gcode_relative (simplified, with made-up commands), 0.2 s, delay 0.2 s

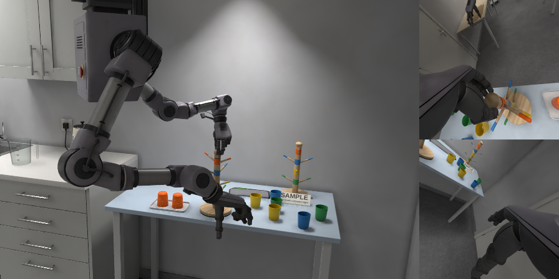R 304 -328 1045, 17 -17 -97, 97 22 14, 96, tips 15 -12 123, 26 105 124, 5 106 125, -11 40 66, -27 37 59. L 571 301 1117, 3 20 -98, 19 96 21, 33, tips 13 -22 124, 23 -70 125, 5 -70 125, -12 -43 56, -28 -40 51. Base. Camera -251 -1255 1568, 44 87 -22, 90 -44 3

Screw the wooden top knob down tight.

T2 G91 G1 X0.9 Y-0.7 Z-0.3 A-0.1 B-0.2 C24.7 S38.2
T2 M100 (thumb) 0.5 4.2 0.2
T2 M100 (index) 0.1 -2.0 0.0
T2 M100 (middle) 0.0 -3.6 0.4
